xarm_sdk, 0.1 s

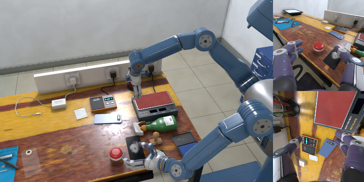R 619 -451 150, 5 -27 -96, -20 94 -27, 89, tips 0 -54 145, 12 53 147, -12 52 146. L 713 -46 151, 59 -75 -31, -79 -62 0, 86, tips 0 52 146, 12 -51 147, -12 -51 147. Camera 864 622 1061, -19 -74 -64, -97 25 -1
right.set_servo_cartesian([618.9, -451.3, 150.2, -164.1, -0.4, -168.0])
right.set_gripper_position(603)
right.move_thumb(0.0, -54.1, 145.4)
right.move_index(11.5, 52.5, 146.6)
right.move_middle(-11.5, 52.5, 146.4)
left.set_servo_cartesian([713.4, -46.3, 150.7, -179.4, -71.9, -52.6])
left.set_gripper_position(580)
left.move_thumb(0.0, 52.3, 145.6)
left.move_index(11.5, -50.8, 146.9)
left.move_middle(-11.5, -50.8, 146.9)

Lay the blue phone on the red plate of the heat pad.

right.set_servo_cartesian([652.2, -442.0, 136.0, -167.0, 5.7, -175.0])
right.set_gripper_position(605)
right.move_thumb(0.0, -54.1, 145.1)
right.move_index(11.5, 52.8, 146.6)
right.move_middle(-11.5, 52.8, 146.4)
left.set_servo_cartesian([713.7, -46.2, 150.3, -179.3, -71.8, -52.8])
left.set_gripper_position(581)
left.move_thumb(0.0, 52.6, 145.5)
left.move_index(11.5, -51.2, 146.9)
left.move_middle(-11.5, -51.2, 146.9)
